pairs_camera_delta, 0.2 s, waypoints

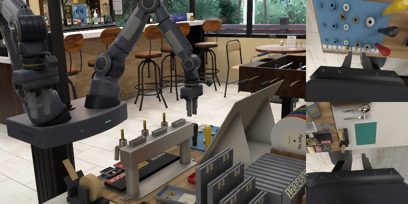R -306 27 1005, 4 97 25, -64 22 -74, 30. L 174 48 1641, 4 97 25, -64 22 -74, 30. Base. Camera 579, -4 -97 -25

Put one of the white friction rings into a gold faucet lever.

R: position x=+0 y=+0 z=+0 | L: position x=+31 y=+30 z=+32 rotation rx=+0.1 ry=+0.0 rz=-0.3 | base forward=+0 left=+0 turn_left=+0.0
